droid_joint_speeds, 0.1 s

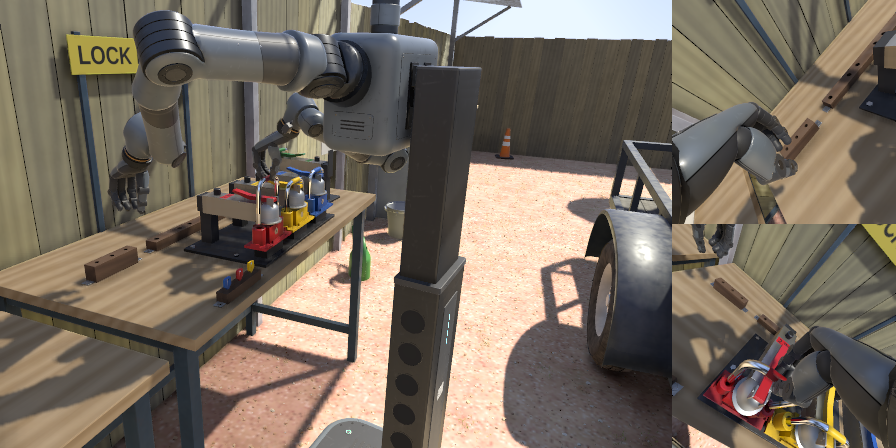R joints 13 29 -56 136 -3 -96 55, 404 -31 1107, -1 -1 -100, 99 16 -1, 9, tips 17 30 123, 24 55 125, 6 56 125, -13 55 121. L joints 63 88 -97 117 35 -29 70, 558 298 1071, 0 0 -100, -99 17 0, 24, tips 17 -26 124, 25 -67 125, 6 -67 125, -14 -67 121. Torso joints 863. Base. Camera -431 1066 1437, 46 -83 -33, -87 -49 3

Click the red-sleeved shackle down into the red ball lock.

[-0.10, 0.07, -0.07, -0.13, -0.06, 0.24, 0.04, 1.00, 0.000, 0.000, 0.000, 0.000, 0.000, 0.000, 0.000, 0.000, 0.000, 0.000, 0.000, 0.000, 0.00, 0.03, 0.00, 0.03, -0.01, 0.00, 0.01, 0.75, 0.000, 0.000, 0.000, 0.000, 0.000, 0.000, 0.000, 0.000, 0.000, 0.000, 0.000, 0.000, -0.002, 0.000, 0.000, 0.00]
